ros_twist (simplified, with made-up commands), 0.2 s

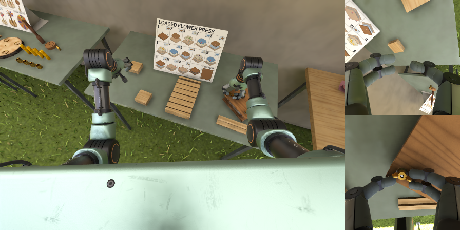R 572 -360 61, 0 0 -100, -44 -90 0, 21, tips 0 -20 130, 12 19 131, -12 18 131. L 634 232 216, 58 -1 -82, -47 82 -34, 24, tips 0 22 129, 12 -20 131, -12 -20 130. Base. Camera 117 -3 742, 45 -1 -89, -3 -100 0

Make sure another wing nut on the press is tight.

right_twist: {linear: {x: 0.001, y: -0.002, z: -0.001}, angular: {x: 0.00, y: 0.00, z: 0.00}}
right_gripper: {position: 0.012}
right_thumb: {thumb_x: 0.000, thumb_y: 0.012, thumb_z: 0.000}
right_index: {index_x: 0.000, index_y: -0.012, index_z: 0.000}
right_middle: {middle_x: 0.000, middle_y: -0.013, middle_z: 0.000}
left_twist: {linear: {x: 0.000, y: 0.000, z: 0.000}, angular: {x: 0.00, y: 0.00, z: 0.00}}
left_gripper: {position: 0.025}
left_thumb: {thumb_x: 0.000, thumb_y: 0.000, thumb_z: 0.000}
left_index: {index_x: 0.000, index_y: 0.000, index_z: 0.000}
left_middle: {middle_x: 0.000, middle_y: 0.000, middle_z: 0.000}
cmd_vel: {linear: {x: 0.000, y: 0.000}, angular: {z: 0.00}}
